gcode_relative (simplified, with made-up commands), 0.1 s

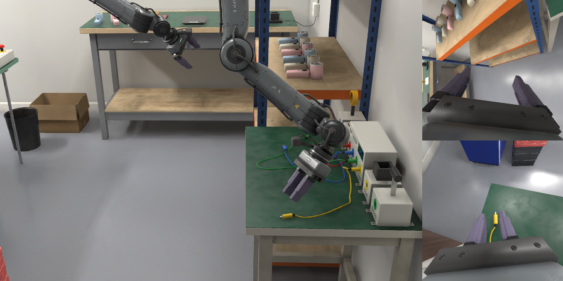R -32 -587 81, -60 16 -79, 26 97 0, 30. L 212 269 258, 71 0 -71, -66 -35 -66, 94. Base. Camera -935 -1464 833, 53 74 -42, 81 -59 -2

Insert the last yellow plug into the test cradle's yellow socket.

T1 G91 G1 X0.0 Y0.6 Z-4.5 A0.5 B0.2 C-2.2 S30.0
